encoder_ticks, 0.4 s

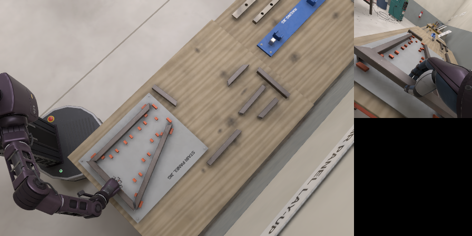R joints -25 129 -40 98 -145 -44 -117, 356 -423 920, -5 17 -98, 84 54 5, 20, tips 14 22 104, 18 54 106, 3 54 105, -11 54 102, -23 52 91. Torso joints 633. Base. Camera 623 -559 2347, 7 24 -97, 96 -28 0
1768,3514,1591,3166,400,1543,714,20,14,22,104,18,54,106,3,54,105,-11,54,102,-23,52,91,633,0,0,2048

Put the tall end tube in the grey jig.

1767,3512,1592,3171,403,1557,712,5,14,44,96,17,42,101,4,49,103,-11,52,102,-24,52,91,633,0,0,2048
